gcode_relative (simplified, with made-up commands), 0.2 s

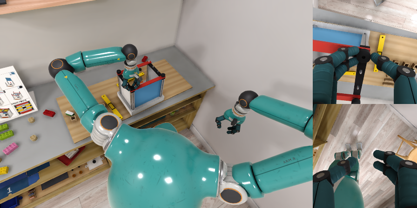R 298 -242 264, 2 1 -100, -6 -100 -1, 31, tips 0 -25 145, 12 23 147, -12 23 147. L 372 290 264, -1 -1 -100, -86 51 0, 20, tips 0 19 145, 12 -18 146, -12 -19 147. Base. Camera -240 -3 1001, 59 13 -79, 32 -94 8

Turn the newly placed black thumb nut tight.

T1 G91 G1 X0.0 Y0.0 Z0.0 A0.0 B0.0 C0.0 S30.5
T2 G91 G1 X-0.1 Y-0.2 Z3.7 A0.6 B0.3 C23.4 S26.8
T2 M100 (thumb) 0.0 4.3 0.3
T2 M100 (index) 0.0 -2.4 0.0
T2 M100 (middle) 0.0 -3.0 -0.8
